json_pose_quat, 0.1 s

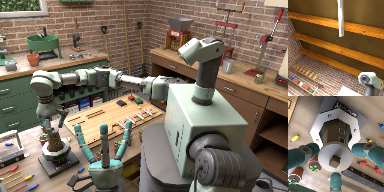R 600 -232 213, 0 -2 -100, 81 59 -1, 53, tips 0 -35 146, 29 17 146, -30 17 146. L 340 117 474, 5 -56 83, -6 82 56, 142, tips 0 82 147, 71 -41 147, -71 -41 147. Base. Camera 304 562 813, -13 -87 -48, -99 12 5
{"right": {"position": [0.600, -0.232, 0.213], "rotation": [0.007, 0.452, 0.892, -0.009], "gripper": 0.053, "thumb": [0.000, -0.035, 0.146], "index": [0.029, 0.017, 0.146], "middle": [-0.030, 0.017, 0.146]}, "left": {"position": [0.340, 0.117, 0.474], "rotation": [0.955, 0.295, 0.013, 0.037], "gripper": 0.142, "thumb": [0.000, 0.082, 0.147], "index": [0.071, -0.041, 0.147], "middle": [-0.071, -0.041, 0.147]}, "base": [0.000, 0.000, 0.000]}

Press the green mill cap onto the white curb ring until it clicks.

{"right": {"gripper": 0.059, "thumb": [0.000, -0.038, 0.146], "index": [0.032, 0.019, 0.146], "middle": [-0.033, 0.019, 0.146]}, "left": {"rotation": [0.954, 0.296, 0.012, 0.037]}}
